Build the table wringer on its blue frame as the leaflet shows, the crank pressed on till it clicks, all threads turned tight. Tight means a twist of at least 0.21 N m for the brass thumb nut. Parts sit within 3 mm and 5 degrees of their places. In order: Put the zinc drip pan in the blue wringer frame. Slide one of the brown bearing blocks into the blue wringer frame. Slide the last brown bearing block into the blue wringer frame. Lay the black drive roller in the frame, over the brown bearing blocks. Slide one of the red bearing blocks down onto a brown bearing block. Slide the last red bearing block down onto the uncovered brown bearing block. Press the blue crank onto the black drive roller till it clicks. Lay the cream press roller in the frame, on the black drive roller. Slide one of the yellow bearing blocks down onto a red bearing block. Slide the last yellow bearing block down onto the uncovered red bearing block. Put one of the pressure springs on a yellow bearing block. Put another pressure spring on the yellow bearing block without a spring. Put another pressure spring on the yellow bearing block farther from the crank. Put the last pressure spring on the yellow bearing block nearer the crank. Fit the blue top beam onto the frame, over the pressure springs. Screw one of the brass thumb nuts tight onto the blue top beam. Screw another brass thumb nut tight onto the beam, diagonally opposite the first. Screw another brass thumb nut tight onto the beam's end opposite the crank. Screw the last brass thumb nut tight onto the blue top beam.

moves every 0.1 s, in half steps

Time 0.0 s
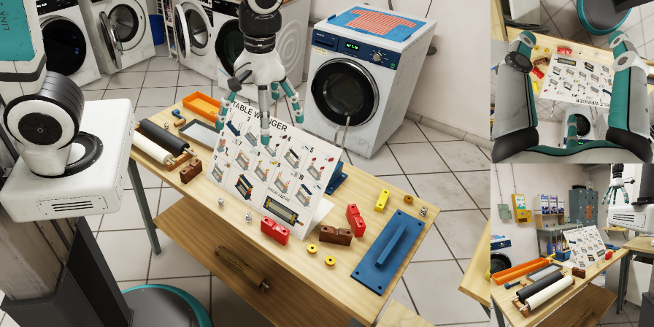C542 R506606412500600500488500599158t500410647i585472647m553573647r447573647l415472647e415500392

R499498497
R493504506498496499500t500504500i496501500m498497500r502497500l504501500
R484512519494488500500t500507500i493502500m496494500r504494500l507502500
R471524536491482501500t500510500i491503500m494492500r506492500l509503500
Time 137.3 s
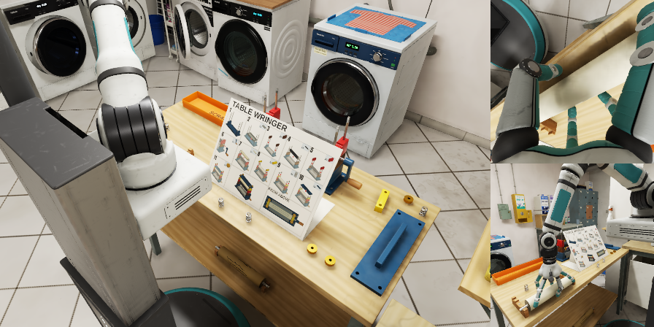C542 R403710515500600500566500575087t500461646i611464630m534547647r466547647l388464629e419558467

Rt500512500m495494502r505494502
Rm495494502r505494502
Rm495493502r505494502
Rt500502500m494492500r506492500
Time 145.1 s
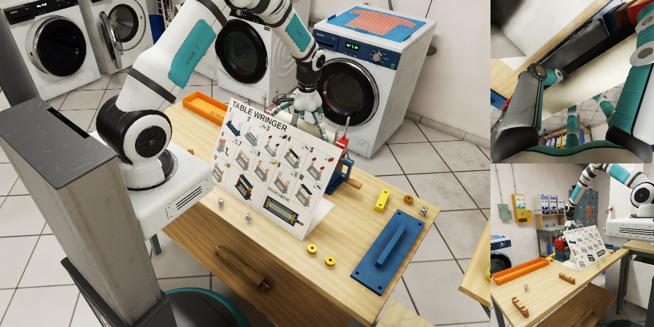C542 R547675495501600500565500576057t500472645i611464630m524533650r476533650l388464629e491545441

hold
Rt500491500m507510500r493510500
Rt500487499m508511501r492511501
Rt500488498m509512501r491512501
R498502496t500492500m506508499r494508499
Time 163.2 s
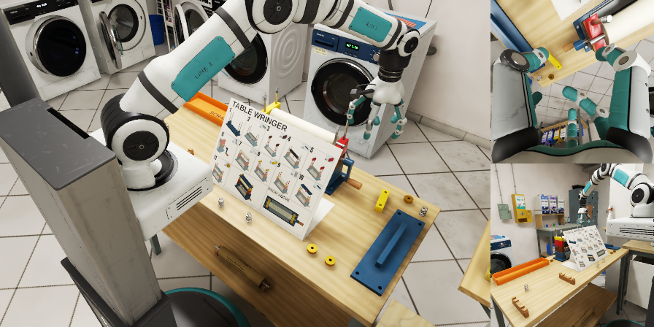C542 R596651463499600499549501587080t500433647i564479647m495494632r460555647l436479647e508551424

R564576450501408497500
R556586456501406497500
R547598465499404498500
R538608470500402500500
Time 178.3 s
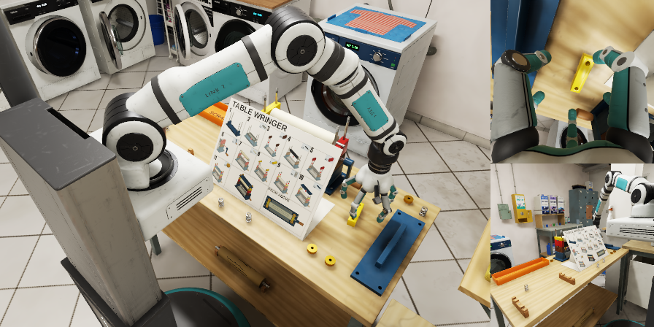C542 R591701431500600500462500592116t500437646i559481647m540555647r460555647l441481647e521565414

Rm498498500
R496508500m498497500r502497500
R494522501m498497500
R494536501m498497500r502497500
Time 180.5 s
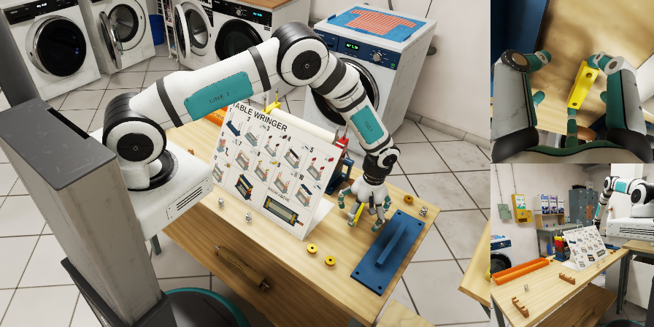C542 R590712431500600500462500592103t500437646i550482649m537551647r468543649l441481647e524573415

R505432502500510500500
R511412504500522500500
R522394509500548500500
R533386517500572500500
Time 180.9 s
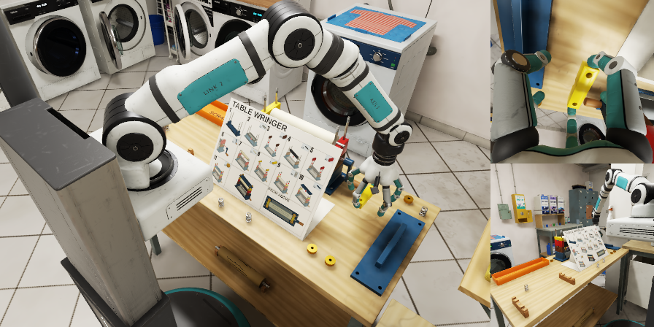C542 R594691433500600500488500599103t500437646i550482649m537551647r468542649l441481647e519563414

R531386527500586500500
R519394533500592500500
R506404539500594500500
R495412543501596502500
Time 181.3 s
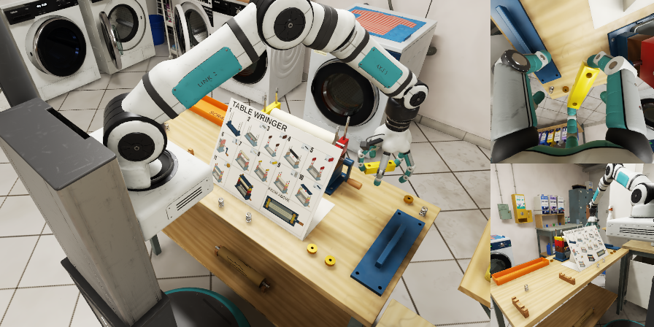C542 R598669440500600500554500584103t500437646i550482649m537551647r468542649l441481647e514555415

R487418547501596502500
R482422549500596500500
R478426551500596500500
R474430551500594500500
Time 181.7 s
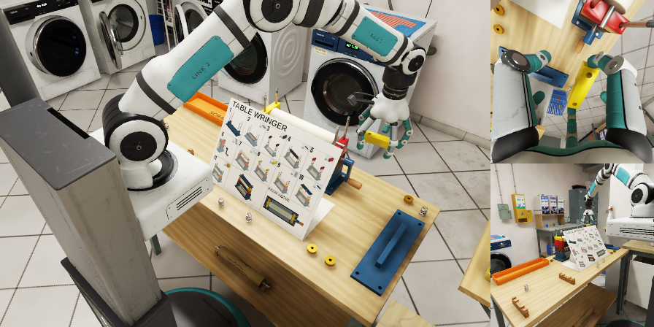C542 R594652451500600500596500527103t500437646i550482649m537551647r468542649l441481647e508548418

R473436549500592500500
R470442548502592499500
R468448547502592499500
R463454547501592502500
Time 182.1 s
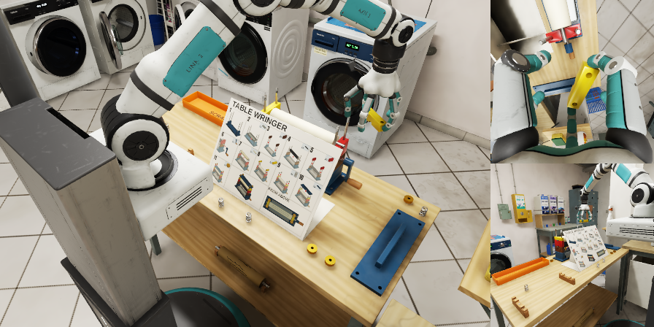C542 R588642461501600500594500467103t500437646i550482649m537551647r468542649l441481647e501542421

R459466547501590502500
R453484544500588500500
R445502538500584500500
R445518532500576500500
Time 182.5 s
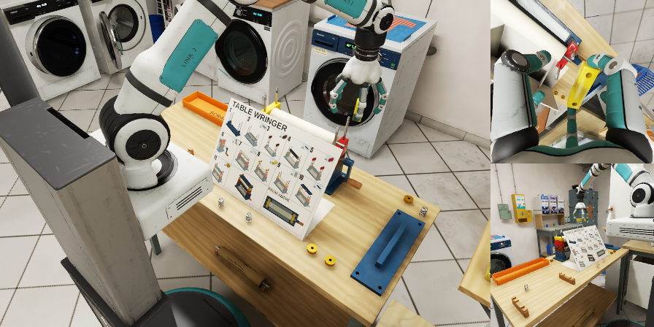C542 R577639472500600500548500412103t500437646i550482649m537551647r468542649l441481647e496538424

R451528527502564499500
R466532517502542499500
R483528506501522502500
R493516499
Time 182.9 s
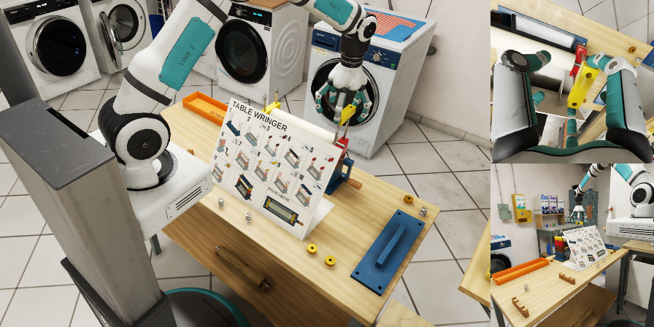C542 R571645475500600500522500402103t500437646i550482649m537551647r468542649l441481647e493537426

hold
hold
hold
hold
R501498497
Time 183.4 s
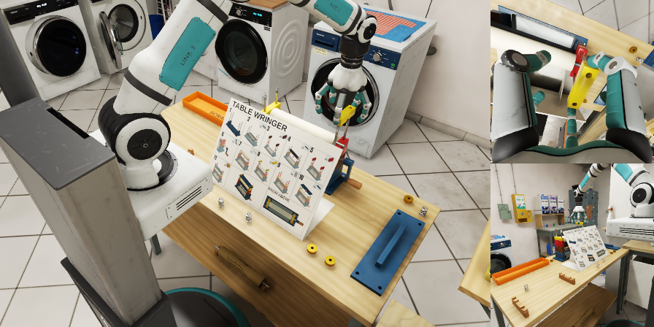C542 R571645475499600500522500403103t500437646i550482649m537551647r468542649l441481647e493537426

hold
hold
R499500498499502498500
R499504498
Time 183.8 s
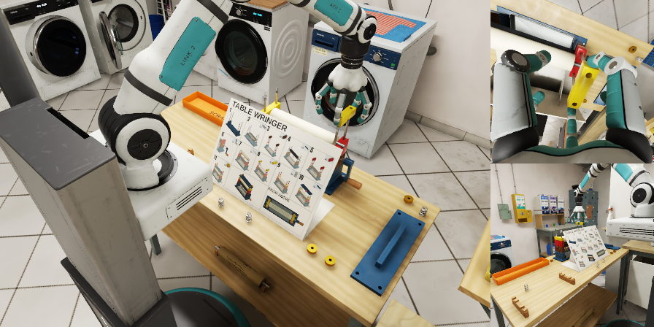C542 R571646475500600500522500402103t500437646i550482649m537551647r468542649l441481647e493538426

R498510496499502498500
R498512496
R499512498
R499514498
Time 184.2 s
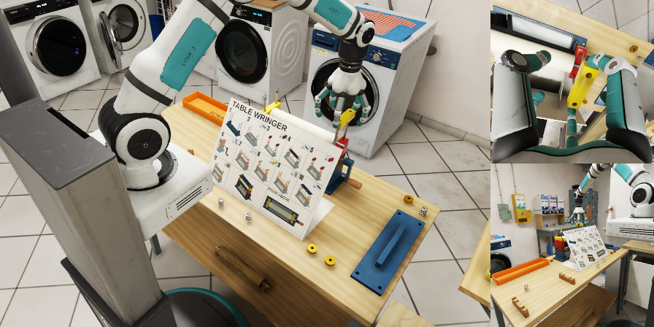C542 R571649475501600500521499402103t500437646i550482649m537551647r468542649l441481647e494538427

R499512498
R499506498
hold
hold
hold
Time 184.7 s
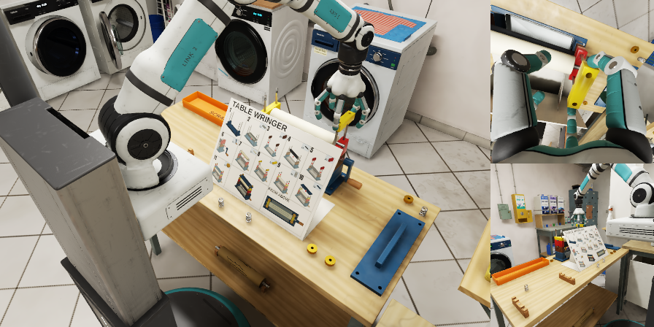C542 R571650475501600500521499402103t500437646i550482649m537551647r468542649l441481647e495539427

R498502496
R498508496
R499512498
R499514498
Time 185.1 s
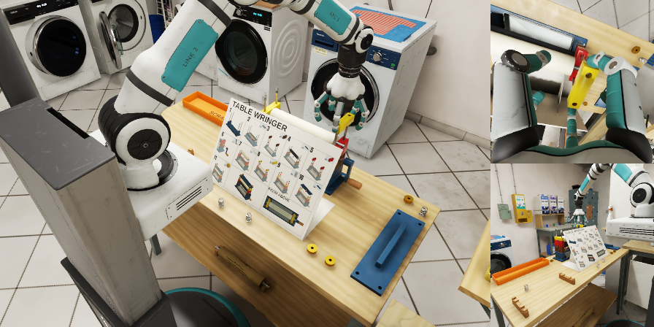C542 R571652475501600500521499402103t500437646i550482649m537551647r468542649l441481647e495540428

R499514498
R499512498
R499506498
hold
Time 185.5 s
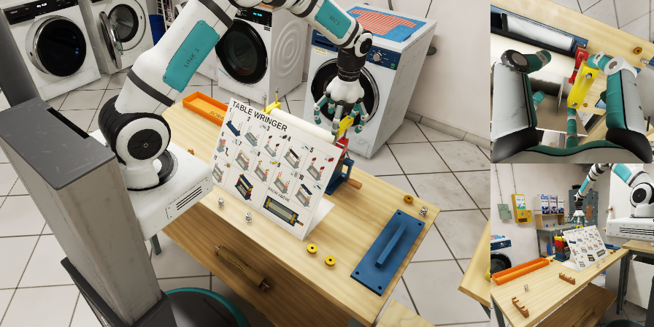C542 R571655475501600500521499402103t500437646i549482649m537551647r468542649l441481647e496541428

hold
R498518496
R498542496
R501558497
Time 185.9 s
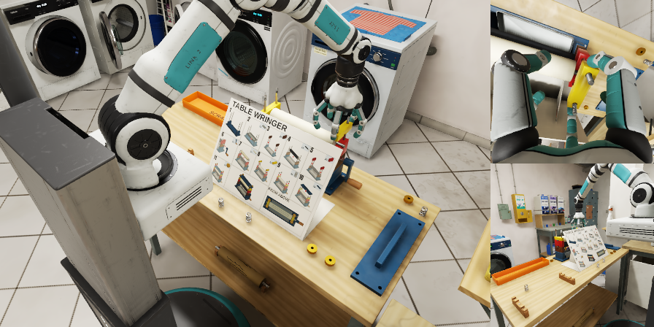C542 R571661475501600500521499402103t500437646i550482649m537551647r468542649l441481647e497542429

R501558497
R501546497
R498530496
R498512496
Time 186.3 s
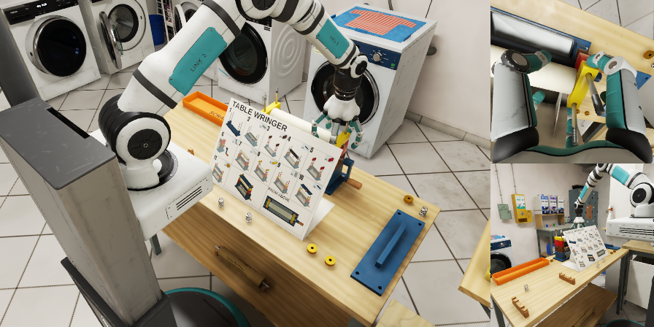C542 R571670475501600500521499402103t500437646i549482649m537551647r468542649l441481647e501547431

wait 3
Ri496503500r504497500
R499500498i500500501r501500500
Rt500499500i501500500m500501500r500501500
Rm501501500r500501500l499500500
Rt500498500i501500499m501502500r500501500l498499500
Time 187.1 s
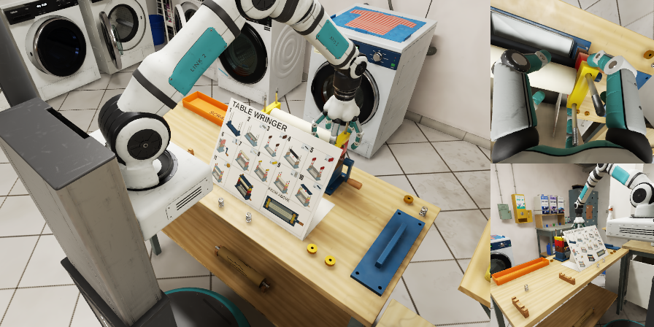C542 R571670475501600499521499402105t500436646i551481649m537551647r466543649l441481647e501547431

Rt500498500m502502500r499501500l497499500
Rt500497500i503499500m502503500r498503500l497499500
Rt500498500m501501500
Rt500501500i503500499r499502499l500500499
Rt500502500i503501498m499498500r499503498l501500500
R499488498t500503500i505500498r498504498l502500500
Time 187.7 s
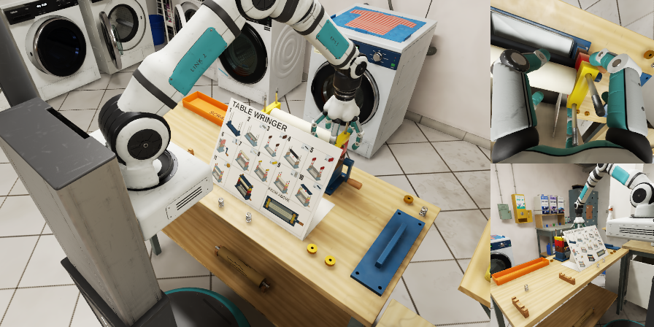C542 R571670475501600500521499402110t500435646i554481648m539553647r465546648l439480646e501547431

R499470498i507499498m498498500r498505498
R499446498i505499499
R499422498m499499500
R497408499
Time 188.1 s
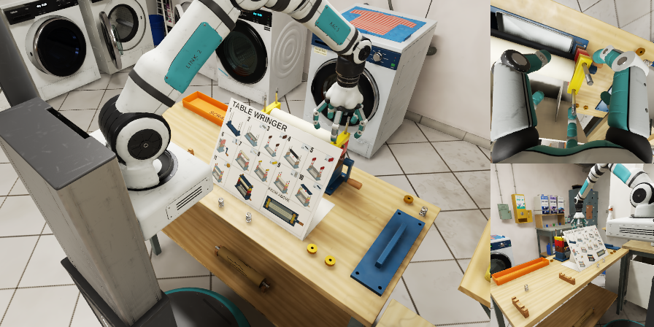C542 R571657475501600500521499402110t500437646i560480647m537551647r463551647l440480647e497542429

R494404501i500501500
R480414514
R462428532
R440442550498498501500
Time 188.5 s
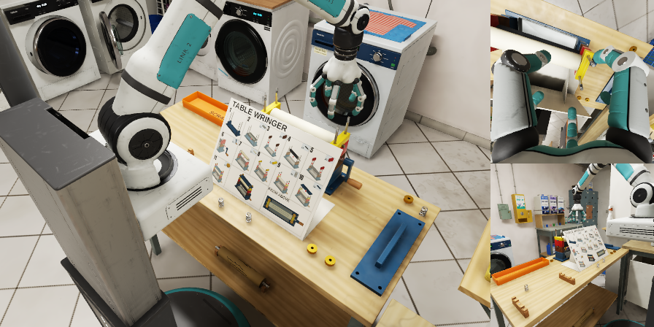C542 R567641479501600500521500402110t500437646i560481647m537551647r463551647l440480647e490535427

R420448564498496501500
R405460574501490502500
R398478578501480502500
R394500575501472502500
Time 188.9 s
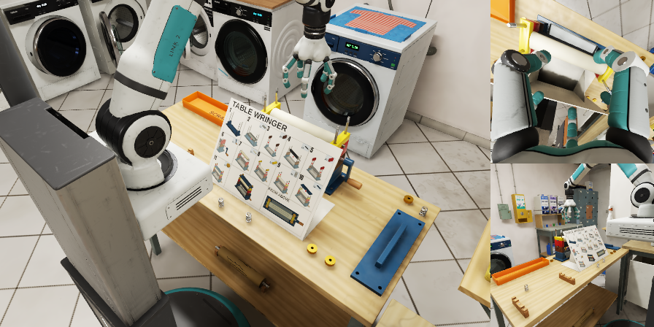C542 R545633497501600499532499405110t500437646i560481647m537551647r463551647l440480647e479530430

R394514575501466502500
R394526571501464502500
R396534570501462502500
R397540567501460502500
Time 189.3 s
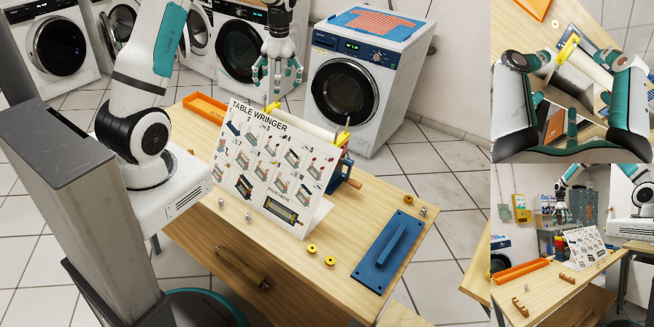C542 R521640513500600499557499418110t500437646i560481647m537551647r463551647l440480647e472530436

R398542564503460501500
R397546563503462501500
R395548559500466500500
R395550554500472500500
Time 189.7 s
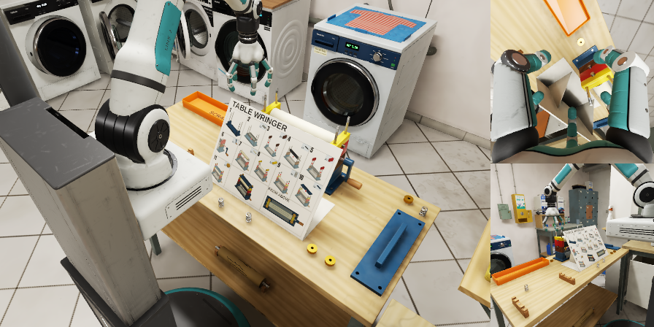C542 R498650527501600499577499437110t500437646i560481647m537551647r463551647l440480647e465534446

R395554550503478501500
R393556545503486501500
R393560540501490502500
R393562536
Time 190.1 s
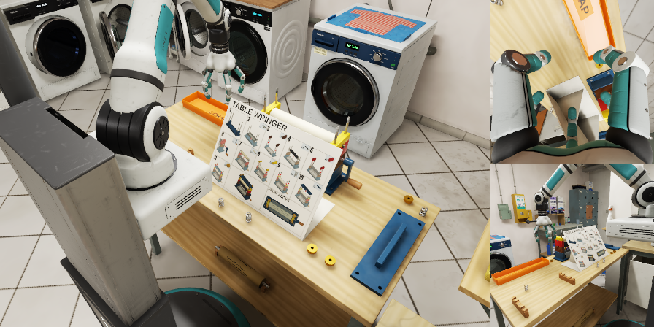C542 R475664537501600499584499445110t500437646i560481647m537551647r463551647l440480647e458540455

R394566530503502501500
R393568527503508501500
R394570524501510502500
R394570521501512502500
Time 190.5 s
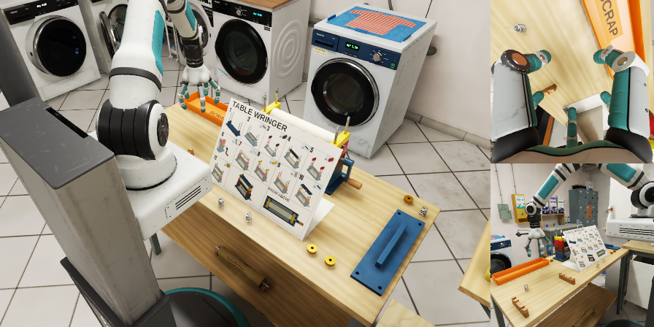C542 R451679544500600499580499440110t500437646i560481647m537551647r463551647l440480647e448549465

R394570521503512501500
R394570521503512501500
R394568521500512500500
R404562519500512500500
